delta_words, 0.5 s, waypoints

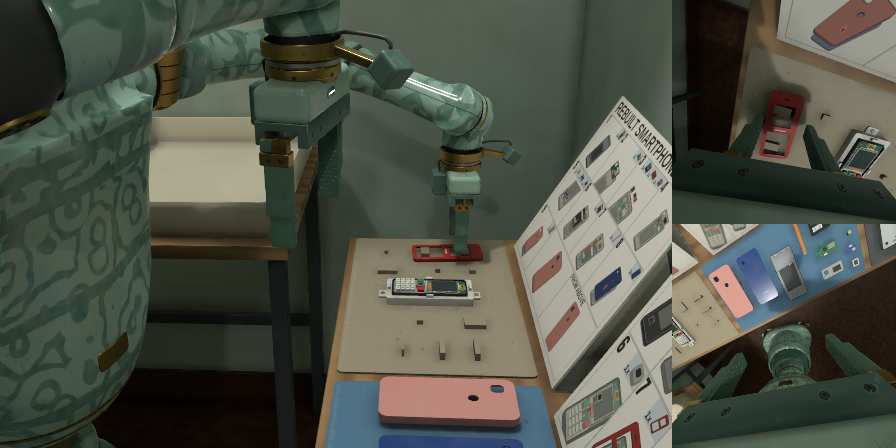R -31 267 669, 0 100 0, -32 0 -95, 110. L 189 538 1208, 0 100 -1, -2 -1 -100, 57. Base. Camera 575, -1 39 92, 100 2 0

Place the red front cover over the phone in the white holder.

R right 0 L right 1 down 21 away 1 tipaway 4 B500500500
